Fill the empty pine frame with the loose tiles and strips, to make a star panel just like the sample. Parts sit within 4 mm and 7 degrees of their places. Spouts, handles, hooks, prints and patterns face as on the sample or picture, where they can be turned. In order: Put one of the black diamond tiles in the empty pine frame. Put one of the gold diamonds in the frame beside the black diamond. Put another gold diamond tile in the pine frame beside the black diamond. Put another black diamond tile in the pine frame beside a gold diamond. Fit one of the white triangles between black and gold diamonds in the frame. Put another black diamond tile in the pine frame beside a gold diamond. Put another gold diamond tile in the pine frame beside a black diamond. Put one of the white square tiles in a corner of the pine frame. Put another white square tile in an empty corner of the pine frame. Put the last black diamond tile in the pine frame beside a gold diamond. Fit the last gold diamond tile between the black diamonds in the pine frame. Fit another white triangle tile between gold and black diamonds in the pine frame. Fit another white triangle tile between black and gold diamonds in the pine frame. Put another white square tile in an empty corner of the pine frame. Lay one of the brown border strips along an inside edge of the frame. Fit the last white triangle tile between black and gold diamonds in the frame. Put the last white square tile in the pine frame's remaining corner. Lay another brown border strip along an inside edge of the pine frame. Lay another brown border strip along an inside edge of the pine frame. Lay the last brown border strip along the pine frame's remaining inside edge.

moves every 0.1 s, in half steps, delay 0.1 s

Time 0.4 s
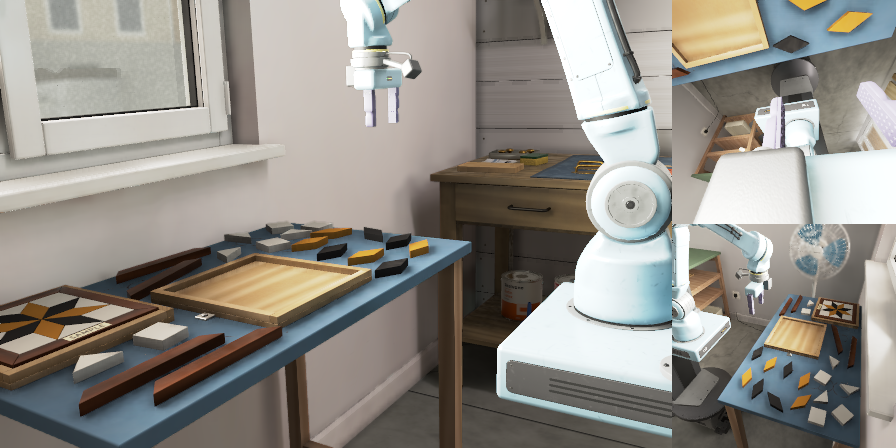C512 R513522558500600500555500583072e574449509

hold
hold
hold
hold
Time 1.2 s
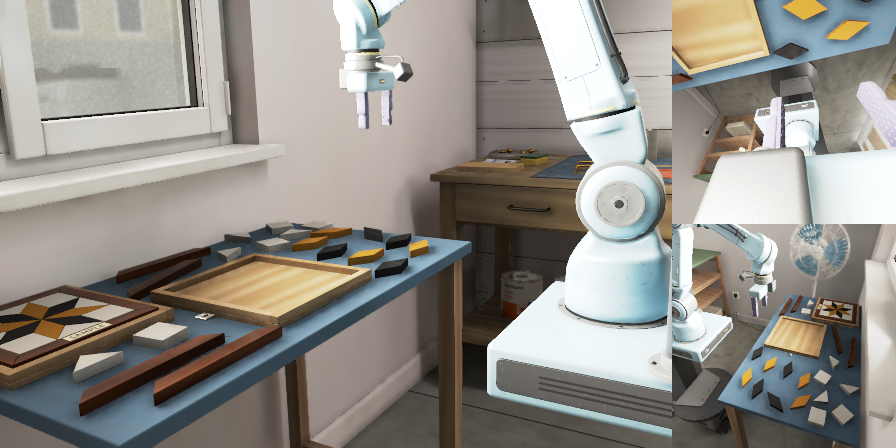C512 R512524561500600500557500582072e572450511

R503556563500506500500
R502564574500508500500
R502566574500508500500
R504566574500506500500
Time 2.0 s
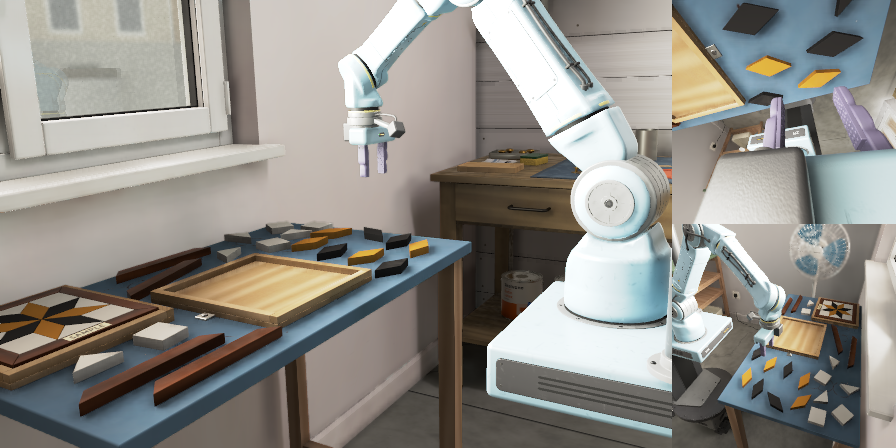C512 R513552593500600500565500576049e555464534

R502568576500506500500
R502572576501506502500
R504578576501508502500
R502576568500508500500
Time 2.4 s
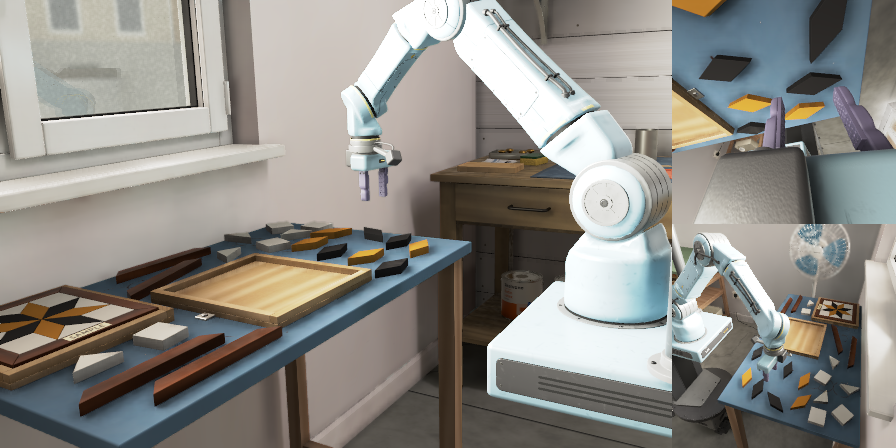C512 R514568610500600500569500573049e549477548

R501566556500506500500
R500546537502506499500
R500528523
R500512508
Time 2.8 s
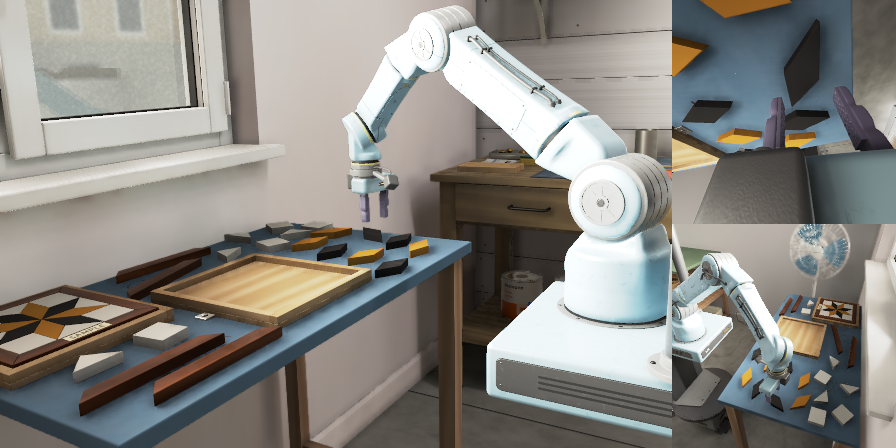C512 R514579619500600500572500570049e546486556

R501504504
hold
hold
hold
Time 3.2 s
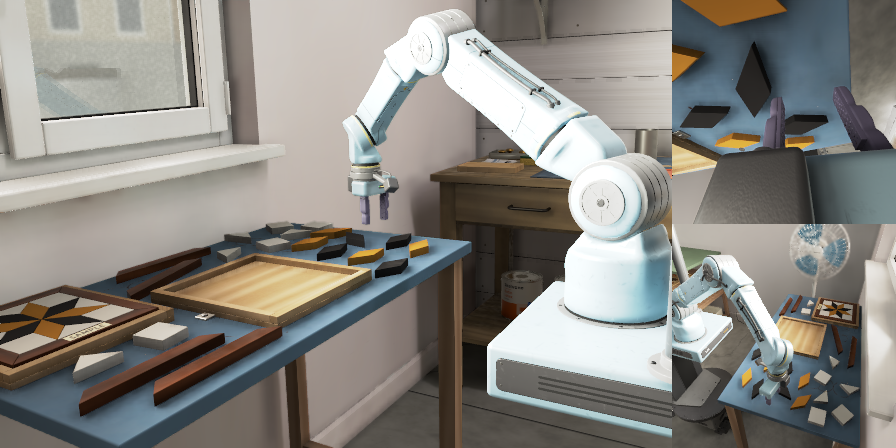C512 R514580619500600500572499570049e546487557

hold
R470506475
R445510451
R442508450500498500500
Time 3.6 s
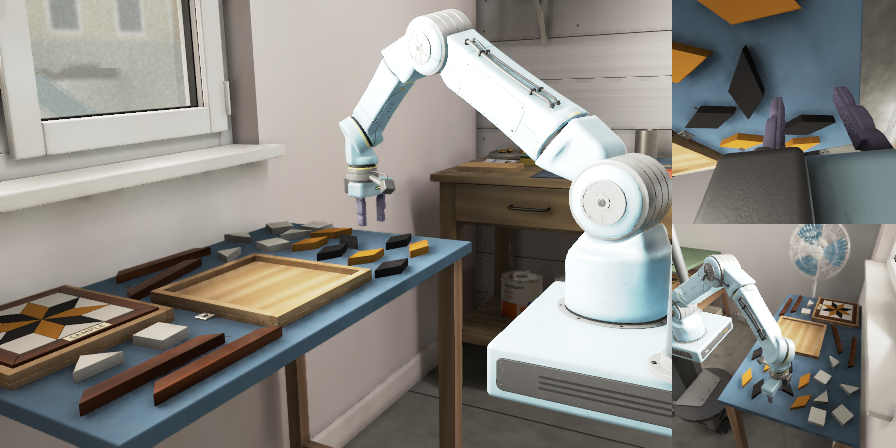C512 R508581614500600500572499570049e542487554

R462504467
R480502481
hold
R500500500
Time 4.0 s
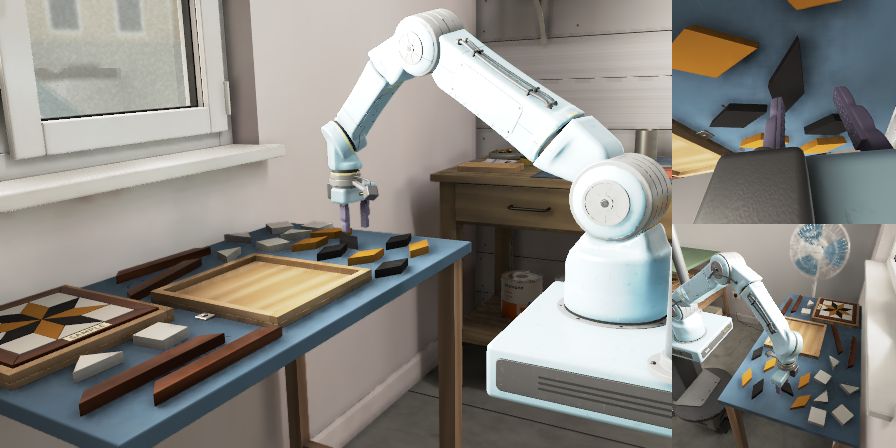C512 R503581609500600501571499570049e540487551

hold
hold
hold
R486502487500502500500
R472506474
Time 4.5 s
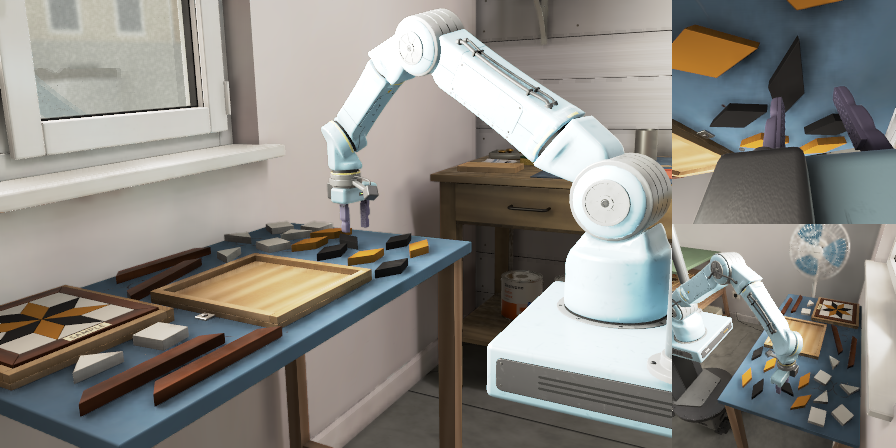C512 R502581608500600500572500570049e539487550

R478512479
R494518493
R501520502
R501518504500500500487
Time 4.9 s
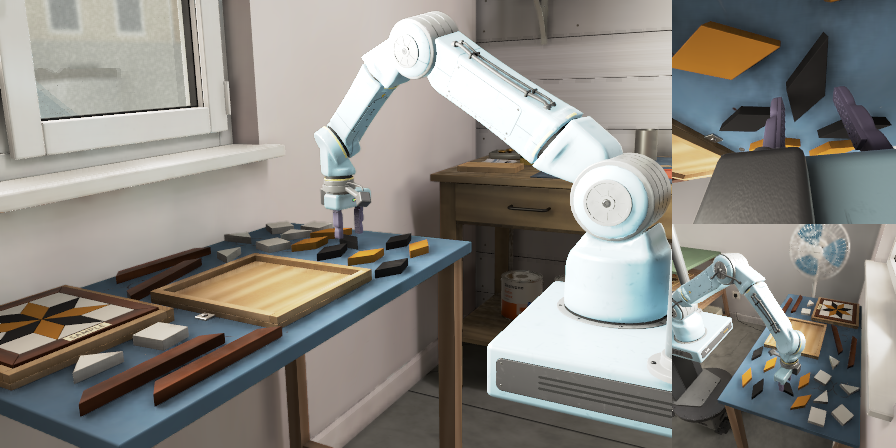C512 R499585606500600500572499569049e537489550

R504512505
R505504503
hold
R501500502500500500496
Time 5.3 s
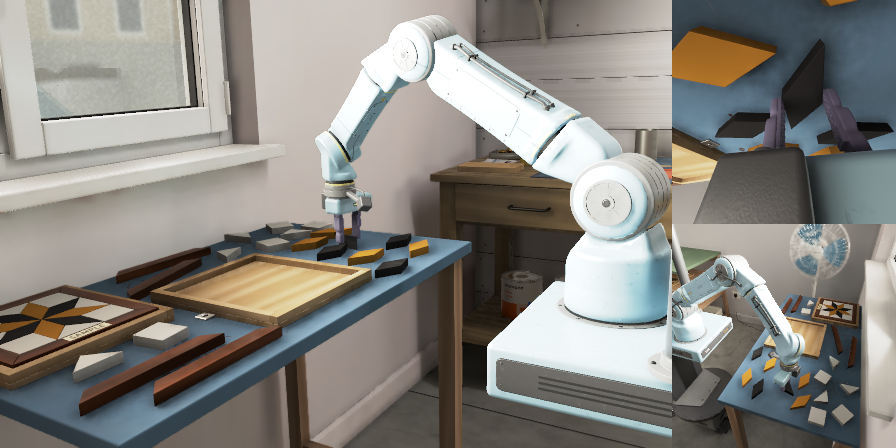C512 R500586606500600500572499569038e537489550

hold
R500500500
hold
R500492500
R500482500
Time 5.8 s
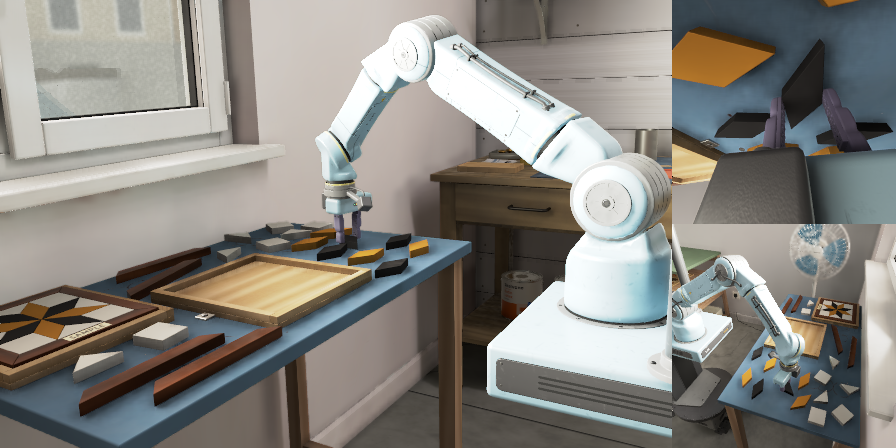C512 R500586607500600500572499569038e537489550

R500468500
R499460496
R495466481500492500500
R489474461500480500500
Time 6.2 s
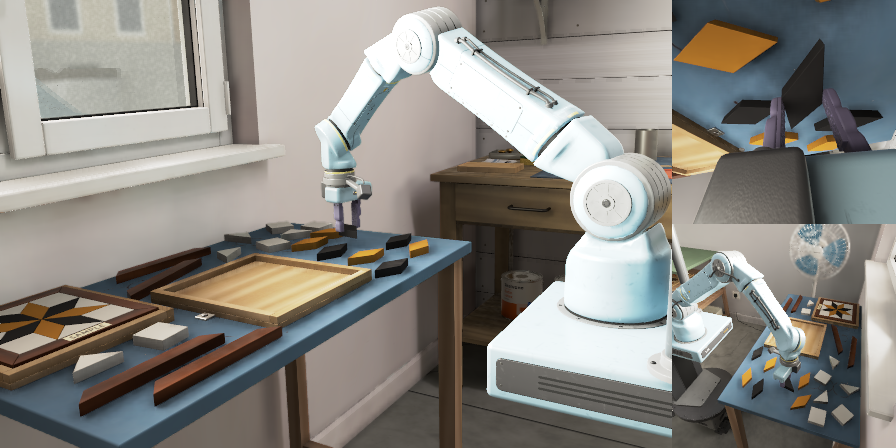C512 R499579605500600501570500571038e539485548

R482480436500472500500
R479484417500470500500
R476490405500468500500
R475496401500468500500
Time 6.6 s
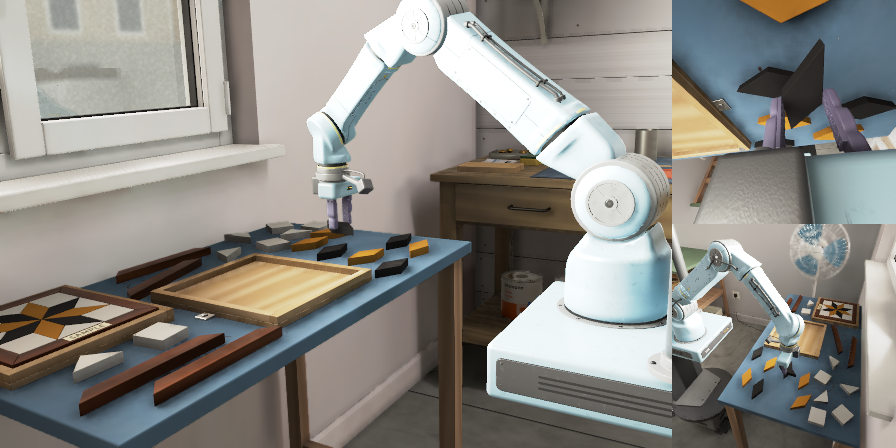C512 R495575588500600501553500585038e540477539

R472500400500468500500e493476446
R472500400500468500500
R473500404499468498500
R475498403500468500500
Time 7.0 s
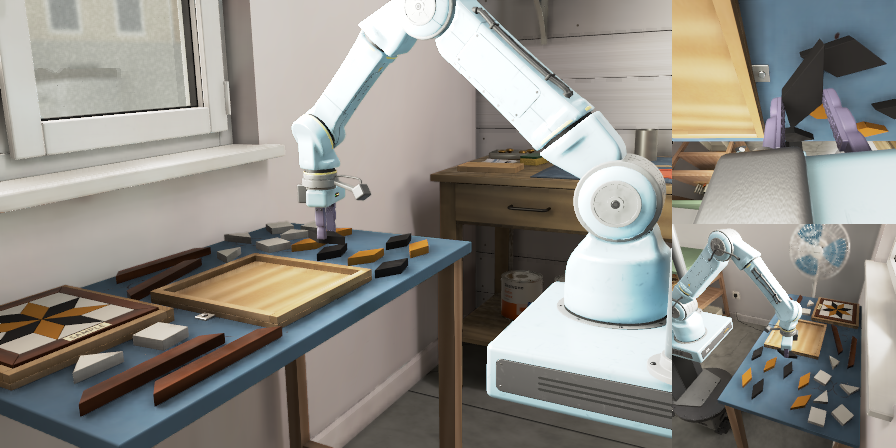C512 R488575564500600501527499596038e539472527

R473500402500468500500
R475500403500468500500
R473502402500468500500
R474502407500468500500
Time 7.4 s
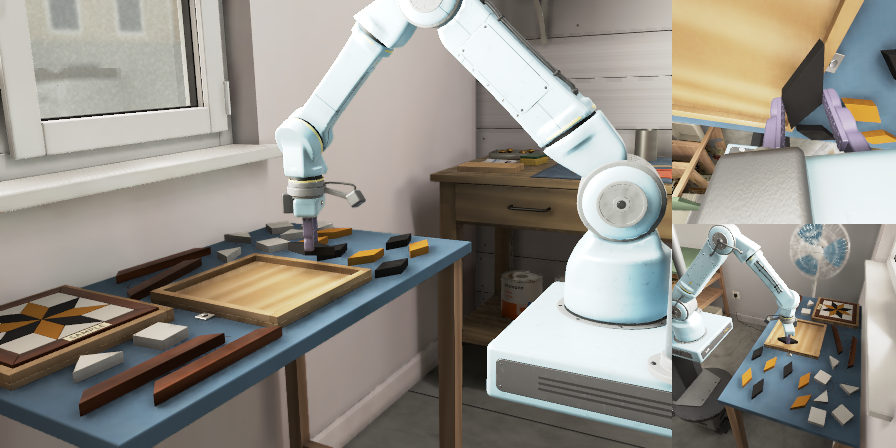C512 R483575545500600501506499600038e538470518

R478506415500468500500
R483510430498470501500
R489510451498476501500
R494510471500484500500
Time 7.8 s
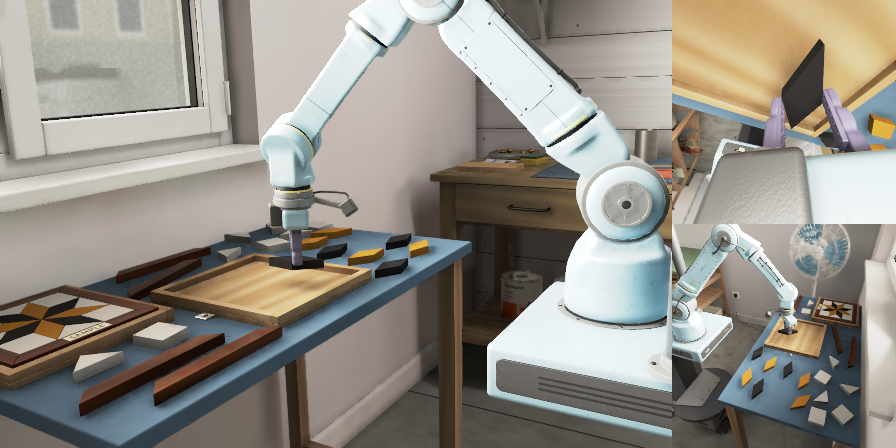C512 R479577529500600500484500599038e536470512

R497506488
hold
R500500500
hold
hold
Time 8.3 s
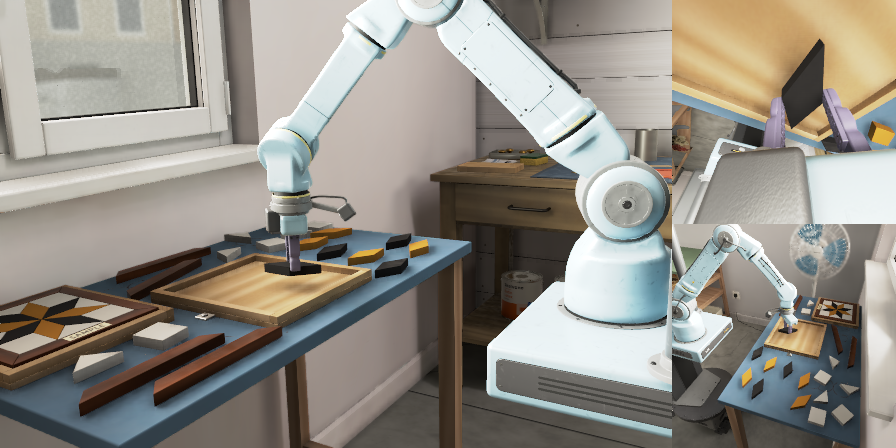C512 R479578528500600501481499598038e535470512

hold
R499512502
R499524502502498499500
R501528502
R500522500
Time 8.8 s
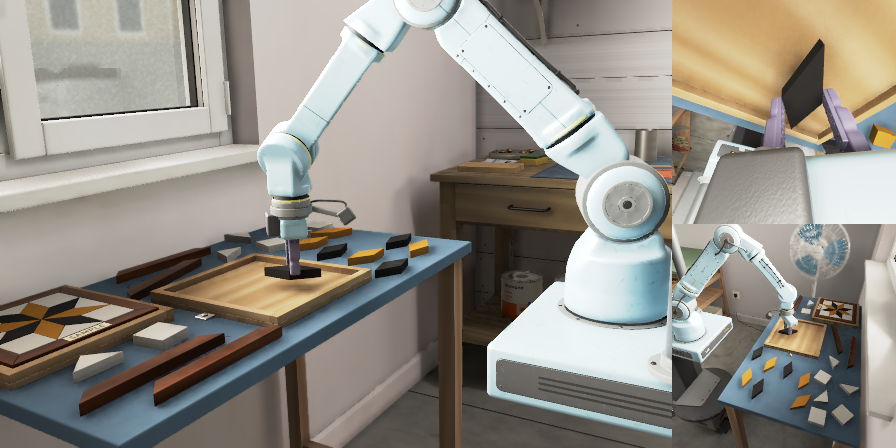C512 R479581528500600501480499598038e533472512

R500514500
R499510498500500500510
R499504498500500500505
hold
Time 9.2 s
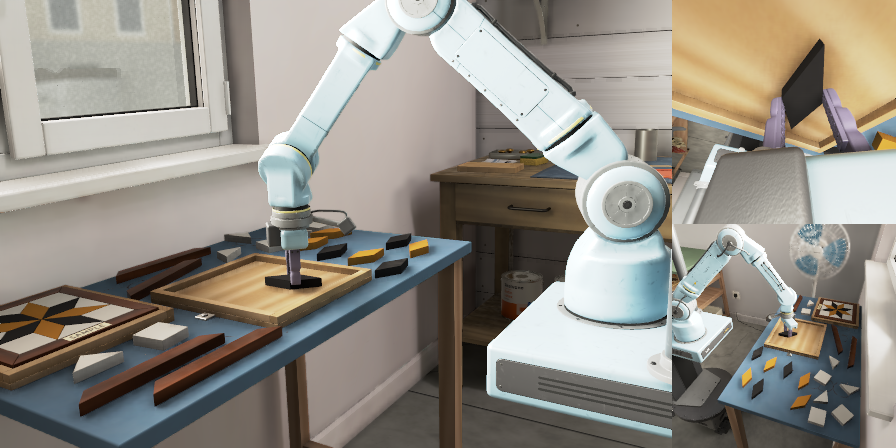C512 R479584528500600501480499598043e532473512

hold
hold
hold
R500486500
R503474503
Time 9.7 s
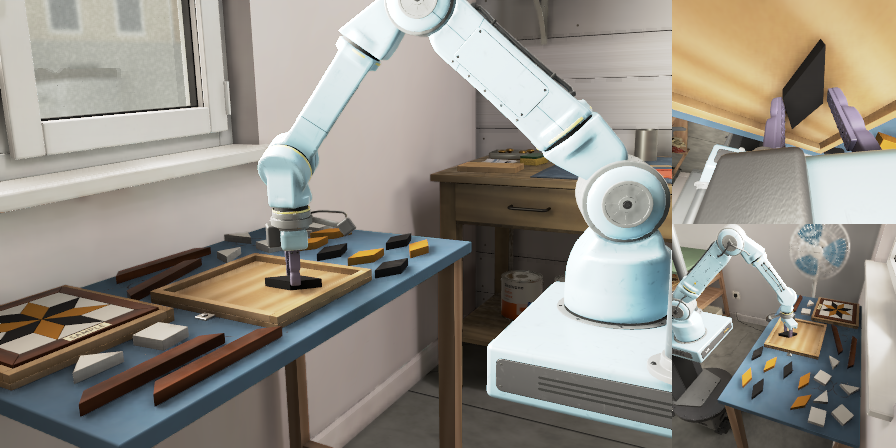C512 R479582528500600501480499598043e532473512

R516470512500496500500
R530474527500490500506
R550480546500486500500
R566486559500484500500
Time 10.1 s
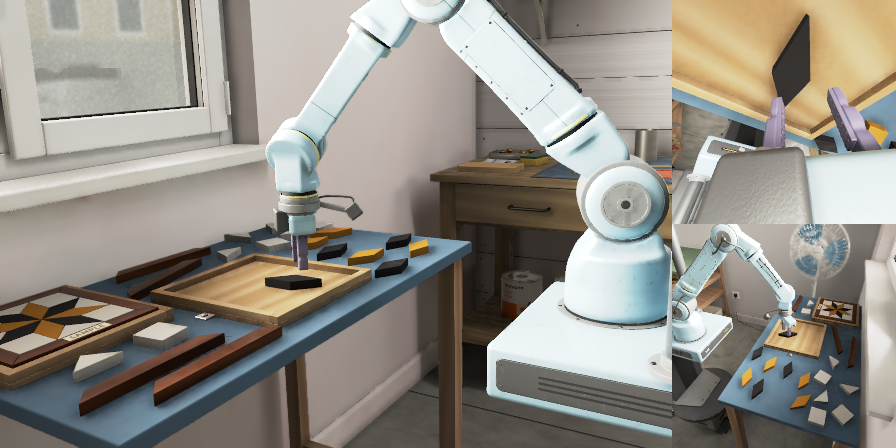C512 R485578534500600502474498597049e539468515

R576494564500484500500
R579498567500484500500
R580500571500484500500
R577500570500484500500
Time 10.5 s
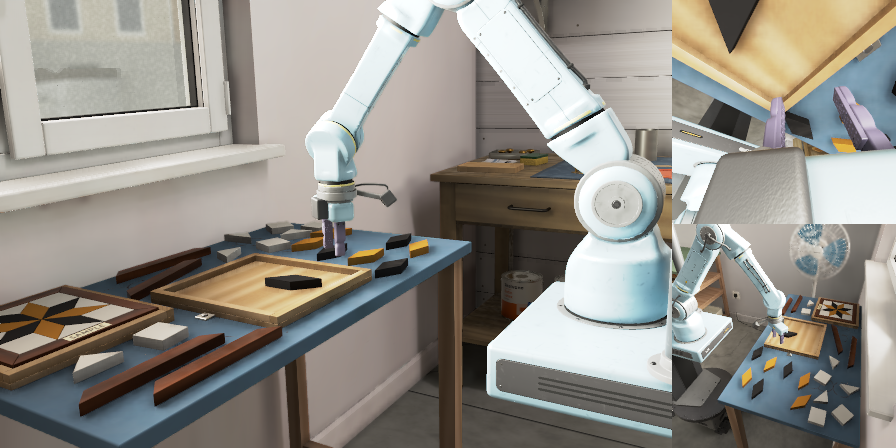C512 R502577548499600501462499593049e549463524

R577500570500484500500
R580500571500484500500
R580500571500484500500
R577500570500484500500e541494534
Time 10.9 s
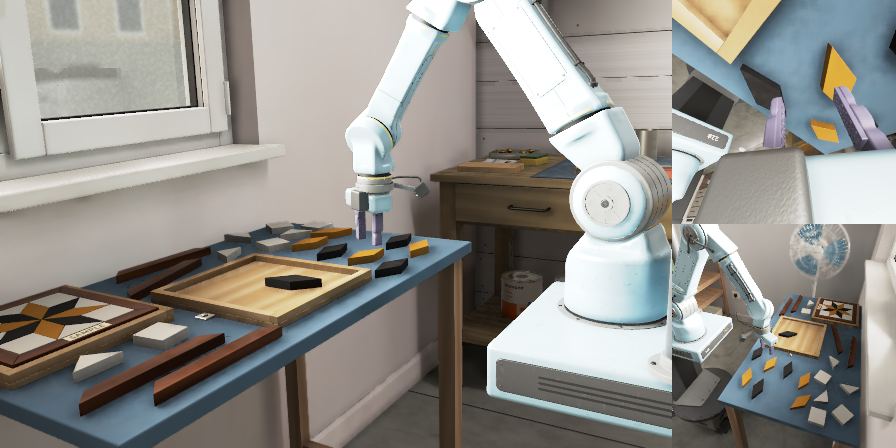C512 R519577563499600501451499587049e560461534

R579502569499484498500e541498536
R577506568499484498500e542502540
R570512564500484500500
R556516553500484500500
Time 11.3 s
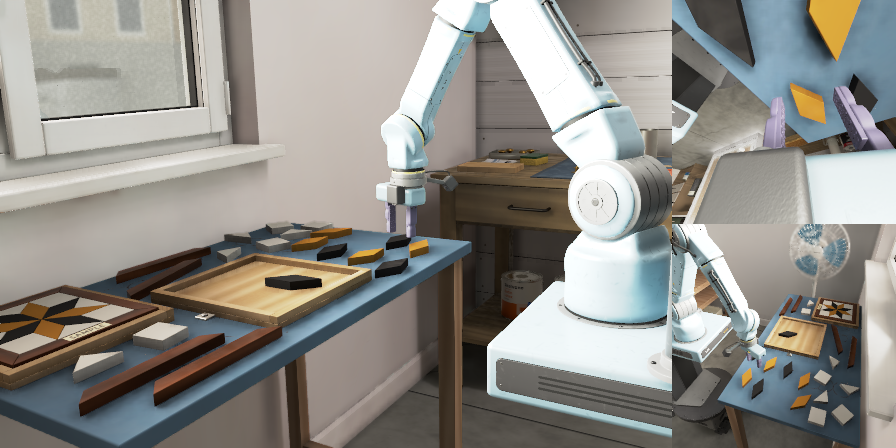C512 R536578578500600500441499580049e569462542

R541518536500488500500
R525518522500492500500
R510512508
hold
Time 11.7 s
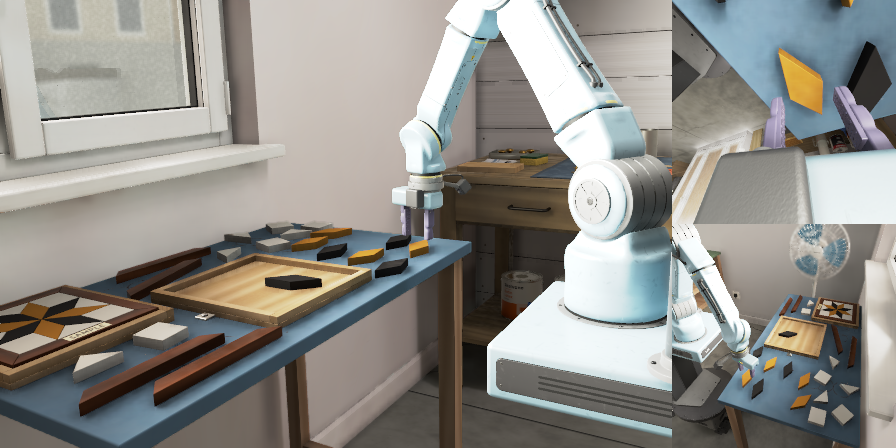C512 R542582584500600500435500576049e572464548

hold
hold
hold
R500510500
R500522500
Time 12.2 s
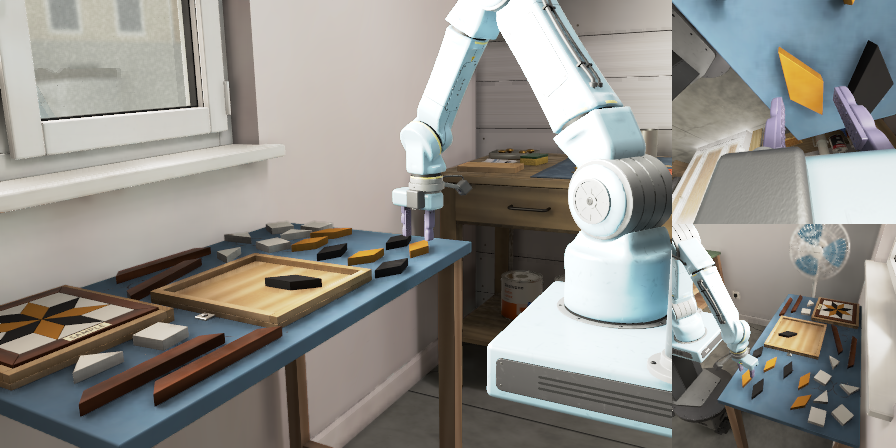C512 R542582584500600500435499576049e572464548

R498526501
R498520501502498499487
R497512503
R497504505500500500500
